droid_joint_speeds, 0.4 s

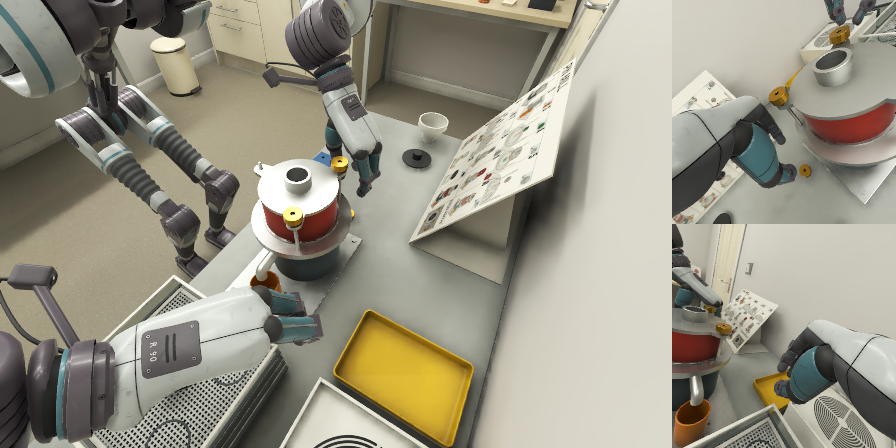R joints -39 115 69 83 153 -41 -52, 857 -357 181, 15 46 -87, 69 58 43, 15, tips 21 40 153, 30 76 154, 6 75 154. L joints 139 32 -102 107 66 -62 64, 779 -35 122, 1 0 -100, -94 34 -1, 24, tips 22 -27 153, 22 -89 154, 8 -54 93. Torso joints 286. Base. Camera 978 -442 540, -31 55 -77, 86 50 1

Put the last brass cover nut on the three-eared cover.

[0.00, 0.00, 0.00, 0.00, 0.00, 0.00, 0.00, 0.88, 0.000, 0.000, 0.000, 0.000, 0.000, 0.000, 0.000, 0.000, 0.000, -0.08, 0.02, -0.02, 0.03, -0.11, 0.03, 0.05, 0.80, 0.000, 0.000, 0.000, 0.000, 0.000, 0.000, 0.000, 0.000, 0.000, 0.000, 0.000, 0.000, 0.000]
